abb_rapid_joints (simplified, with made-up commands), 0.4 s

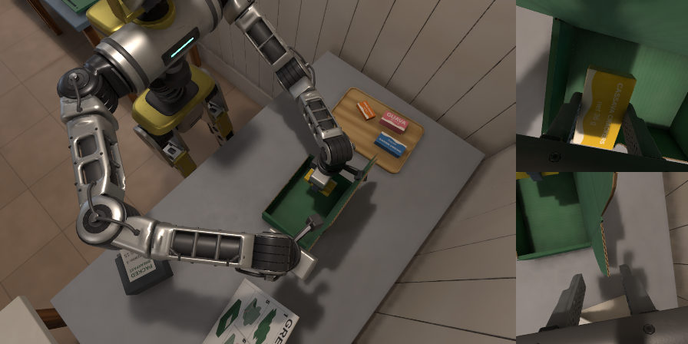R joints 90 36 -87 67 98 -72 -61, 604 -181 243, 22 31 -93, 97 0 23, 42. L joints 55 1 -42 62 34 -105 37, 538 53 116, 2 1 -100, 0 -100 -1, 47. Torso joints 469. Base. Camera 578 -301 926, -24 30 -92, 79 62 0
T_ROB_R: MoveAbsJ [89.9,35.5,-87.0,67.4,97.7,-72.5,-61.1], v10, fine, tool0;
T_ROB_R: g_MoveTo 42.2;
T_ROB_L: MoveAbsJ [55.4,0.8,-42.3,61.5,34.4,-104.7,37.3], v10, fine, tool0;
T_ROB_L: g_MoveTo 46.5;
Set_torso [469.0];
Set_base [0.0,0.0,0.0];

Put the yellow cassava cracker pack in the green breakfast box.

T_ROB_R: MoveAbsJ [89.9,35.5,-86.9,67.3,97.7,-72.5,-61.1], v10, fine, tool0;
T_ROB_L: MoveAbsJ [56.2,-1.0,-42.3,58.6,34.7,-103.6,36.7], v30, fine, tool0;
T_ROB_L: g_MoveTo 41.6;
Set_base [-0.2,0.0,0.0];
